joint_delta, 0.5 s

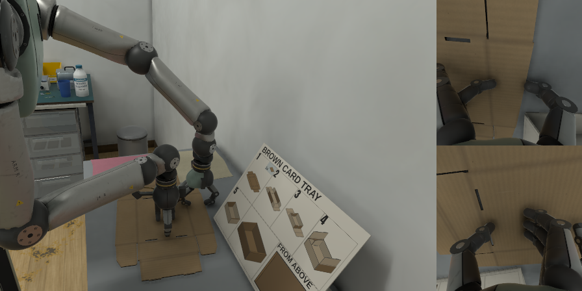R joints -5 2 -24 102 -1 -96 -54, 396 -83 20, 1 1 -100, 19 98 1, 50, tips 0 -35 145, 23 33 147, 0 33 147, -23 34 147. L joints 72 -5 -121 50 -58 6 -38, 526 -5 4, -6 0 -100, 98 -17 -6, 44, tips 0 34 130, 23 -103 129, 0 -28 131, -23 -103 129. Torso joints 856. Base. Camera 202 -793 670, 39 80 -45, 91 -41 8

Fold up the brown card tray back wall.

R499504498479502524504502t500500501i500507502m500503501r500499500 L509513509534489493512486t500490497i500500500m500500499r500500500 T499 B500500500
